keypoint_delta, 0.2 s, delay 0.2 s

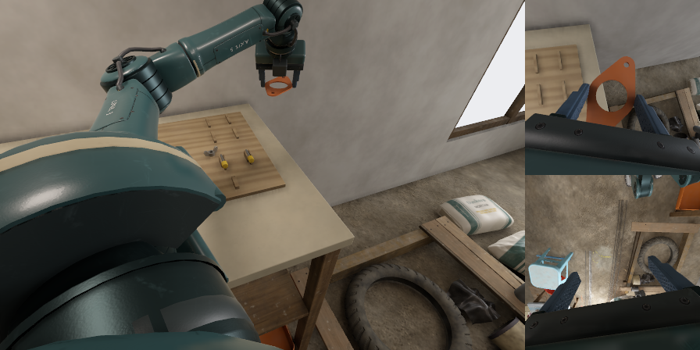R 489 189 -205, 0 100 0, -58 0 81, 110. L 43 250 683, 3 84 54, 100 0 -5, 73. Base. Head 54 40. Camera 426, 0 64 76, 100 0 0

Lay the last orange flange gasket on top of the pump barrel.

R500495500 L501495500495499500504499499 B500500500 E500500
